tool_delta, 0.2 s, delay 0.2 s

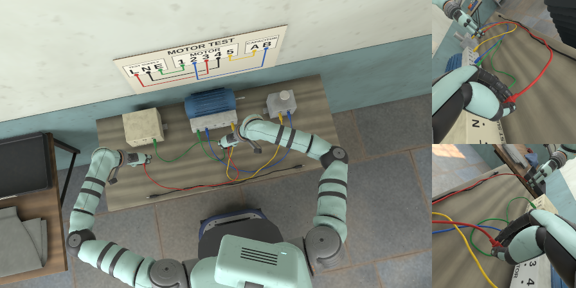R 11 1389 283, 0 100 0, -98 0 -18, 6, tips 13 30 104, 18 49 105, 4 48 105. L -326 1393 218, 1 100 0, -96 1 -27, 7, tips 13 -31 103, 18 -50 104, 4 -51 105. Base. Camera 1485, -3 98 21, 100 3 0

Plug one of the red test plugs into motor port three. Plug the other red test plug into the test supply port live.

R473538529500499497494t502517493i499488495m500494497 L475515525499500508493t502487495i500508498m499506498 B500500500
